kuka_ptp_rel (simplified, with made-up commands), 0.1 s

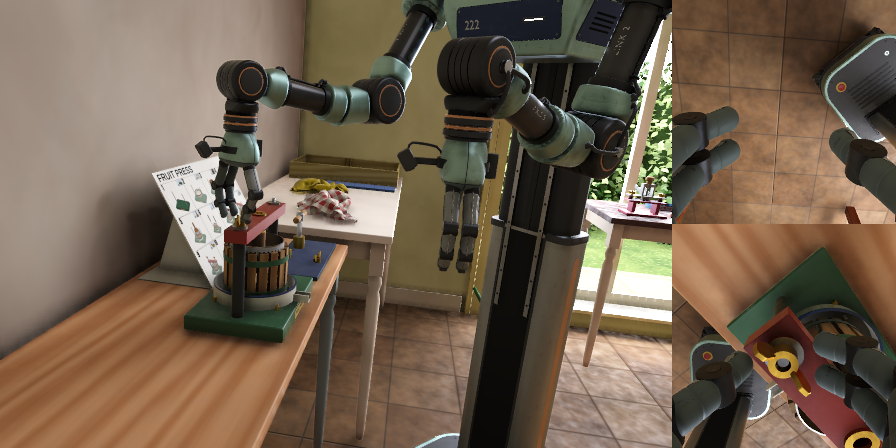R joints 27 -5 72 -5 -98 82, 563 -198 1007, 1 0 -100, 17 -98 1, 38, tips 0 -28 145, 12 26 146, -12 27 146. L joints 7 -6 106 -6 -113 45, 445 212 1040, 0 0 -100, -68 -73 0, 56, tips 0 38 145, 12 -36 147, -12 -36 147. Torso joints 945. Base. Camera 945 626 1228, -58 -78 -25, -81 58 7

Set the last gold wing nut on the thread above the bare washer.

R: PTP_REL {A1 -0.06, A2 0.08, A3 2.00, A4 0.04, A5 -1.93, A6 -0.20}
R: GRIP(38.2)
L: GRIP(56.9)
